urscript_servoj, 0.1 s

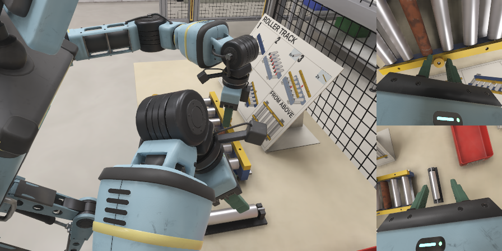R joints 115 44 -56 119 -112 102 58, 549 -203 176, 53 6 -85, 10 -99 0, 55. L joints 127 19 -85 70 -89 98 -150, 617 113 81, -1 0 -100, 37 93 0, 34. Torso joints 295. Base. Camera 425 -473 564, 10 76 -65, 99 -10 4
servoj([2.0089, 0.7741, -0.9720, 2.0701, -1.9618, 1.7888, 1.0091]) # right
rq_move(127) # right
servoj([2.2223, 0.3322, -1.4751, 1.2271, -1.5529, 1.7051, -2.6239]) # left
rq_move(177) # left
set_torso([0.295])
set_base([0.000, 0.000, 0.0000])

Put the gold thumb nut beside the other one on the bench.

rq_move(221) # left
set_base([0.000, 0.000, -0.0001])
